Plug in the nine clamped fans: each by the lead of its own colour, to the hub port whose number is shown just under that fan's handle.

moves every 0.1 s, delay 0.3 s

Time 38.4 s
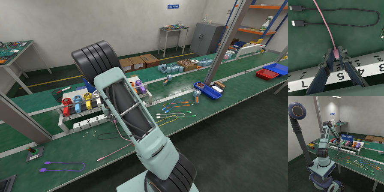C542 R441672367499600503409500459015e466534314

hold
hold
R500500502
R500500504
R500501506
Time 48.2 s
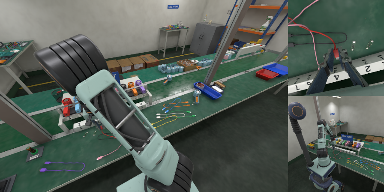C542 R422662349501600502407502464015e460529300

R496509513
R498504508
hold
hold
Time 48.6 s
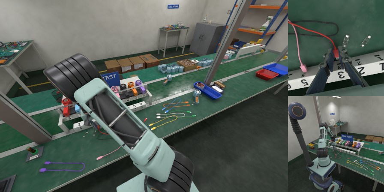C542 R414671356501600502409502459015e453540307

hold
hold
hold
hold
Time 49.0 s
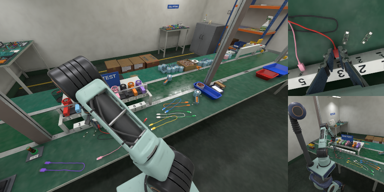C542 R413672358500600503409501459015e453541308

hold
hold
hold
hold
